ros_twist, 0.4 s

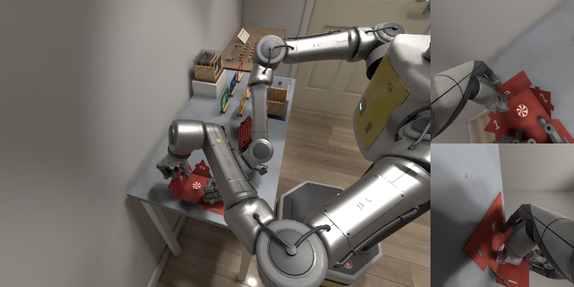R 586 270 12, 77 -4 -64, 7 100 2, 31, tips 13 17 134, 16 80 135, 7 47 79, -11 44 70. L 673 269 72, -25 2 -97, -97 5 25, 0, tips 19 -44 123, 17 -74 124, 7 -47 80, -11 -43 71. Base. Camera 432 631 678, 21 -64 -74, -96 -27 -4

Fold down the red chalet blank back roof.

right_twist: {linear: {x: 0.000, y: 0.000, z: 0.000}, angular: {x: 0.00, y: 0.00, z: 0.00}}
right_gripper: {position: 0.031}
right_thumb: {thumb_x: 0.000, thumb_y: 0.000, thumb_z: 0.000}
right_index: {index_x: 0.000, index_y: 0.000, index_z: 0.000}
right_middle: {middle_x: 0.000, middle_y: 0.000, middle_z: 0.000}
right_ring: {ring_x: 0.000, ring_y: 0.000, ring_z: 0.000}
left_twist: {linear: {x: -0.016, y: 0.000, z: -0.003}, angular: {x: -0.01, y: -0.16, z: 0.00}}
left_gripper: {position: 0.000}
left_thumb: {thumb_x: 0.000, thumb_y: -0.013, thumb_z: -0.008}
left_index: {index_x: 0.003, index_y: 0.021, index_z: -0.007}
left_middle: {middle_x: 0.000, middle_y: -0.001, middle_z: -0.010}
left_ring: {ring_x: -0.001, ring_y: 0.000, ring_z: -0.008}
cmd_vel: {linear: {x: 0.000, y: 0.000}, angular: {z: 0.000}}
